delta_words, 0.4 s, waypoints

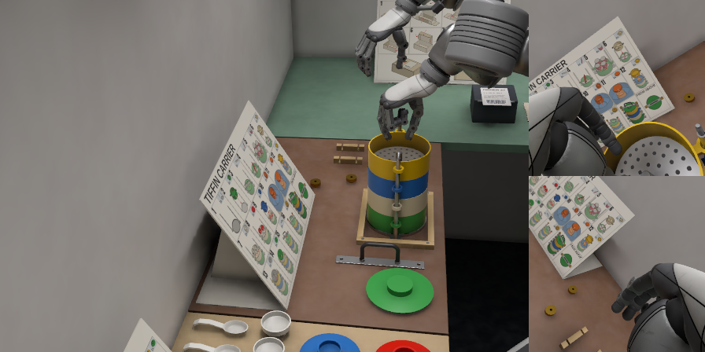R 255 687 1588, 0 100 0, -97 0 -24, 71, tips 12 8 134, 25 95 135, 7 95 135, -11 95 131. L 242 714 1286, -1 100 -1, 100 1 -5, 15, tips 15 -29 134, 16 -73 135, 7 -48 70, -11 -45 64. Base. Camera 950, -4 53 85, 100 7 0

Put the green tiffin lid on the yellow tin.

R right 0 tipaway 0 open 1t500500500i500501500m500501500r500501500 L left 39 up 22 near 75 cw 13 open 23t497517500i500483500m499501509r500501506 B500500500
